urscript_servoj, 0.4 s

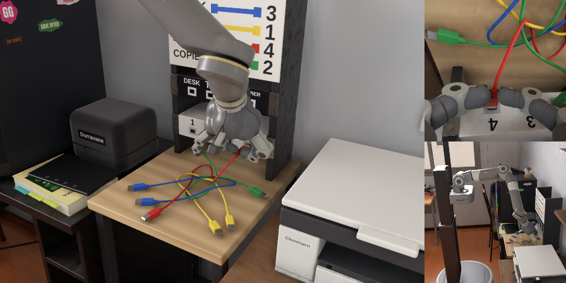R joints 8 76 -46 87 -58 -69 4, 646 -343 81, 47 14 -87, -8 99 12, 7, tips 0 -17 159, 30 94 177, 0 12 161, -30 95 176. Torso joints 913. Camera -58 -725 495, 76 49 -44, 54 -84 0
servoj([0.1477, 1.3201, -0.8079, 1.5205, -1.0114, -1.2044, 0.0623])
rq_move(244)
set_thumb([0.000, -0.017, 0.159])
set_index([0.030, 0.094, 0.177])
set_middle([0.000, 0.012, 0.161])
set_ring([-0.030, 0.095, 0.176])
set_torso([0.913])

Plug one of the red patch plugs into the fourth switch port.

servoj([0.1498, 1.3273, -0.8070, 1.4952, -1.0219, -1.2034, 0.0755])
rq_move(255)
set_thumb([0.000, -0.003, 0.150])
set_index([0.030, 0.095, 0.177])
set_middle([0.000, -0.010, 0.147])
